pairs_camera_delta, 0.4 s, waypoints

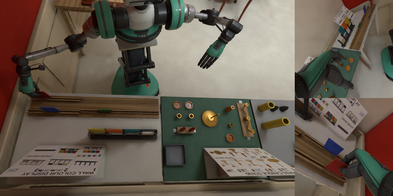R -679 -30 981, -11 35 93, 0 94 -35, 1, tips 15 38 124, 24 53 126, 7 54 125, -10 40 59, -21 40 54. L 347 -235 959, -11 35 93, 63 -70 34, 90, tips 15 6 125, 21 -99 125, 4 -99 125, -12 -100 122, -28 -100 105. Base. Camera 1083, 10 -35 -93

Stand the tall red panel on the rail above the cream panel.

R: position x=+75 y=+1 z=-49 rotation rx=+0.1 ry=+0.0 rz=-0.1 grip=-1 thumb thumb_x=+2 thumb_y=+17 thumb_z=-6 index index_x=-3 index_y=-10 index_z=-4 middle middle_x=-1 middle_y=-9 middle_z=-5 ring ring_x=-1 ring_y=+2 ring_z=-3 little little_x=+0 little_y=+1 little_z=-1 | L: position x=+0 y=+0 z=+0 grip=+1 thumb thumb_x=+0 thumb_y=+0 thumb_z=+0 index index_x=+0 index_y=+0 index_z=+0 middle middle_x=+0 middle_y=+0 middle_z=+0 ring ring_x=+0 ring_y=+0 ring_z=+0 little little_x=+0 little_y=+0 little_z=+0 | base forward=+0 left=+0 turn_left=+0.0
